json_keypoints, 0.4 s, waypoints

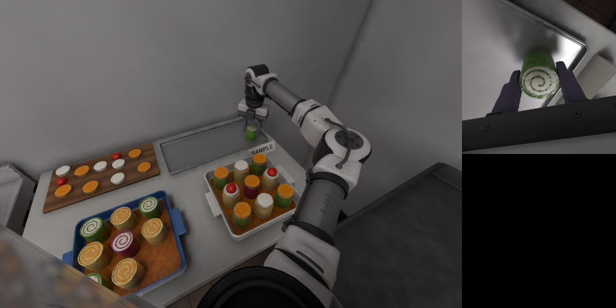R 839 178 43, -1 0 -100, -4 -100 0, 47. Base. Head 22 45. Camera 245 30 510, 66 26 -71, 37 -93 0
{"arm": {"points": [840.0, 177.9, 163.1, 840.5, 211.2, 43.1, 838.0, 144.6, 43.1]}, "base": [0.0, 0.0, 0.000], "head": [0.384, 0.786]}

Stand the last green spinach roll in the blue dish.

{"arm": {"points": [840.0, 177.9, 173.2, 840.4, 209.7, 53.2, 838.1, 146.2, 53.2]}, "base": [-0.1, 0.0, 0.000]}
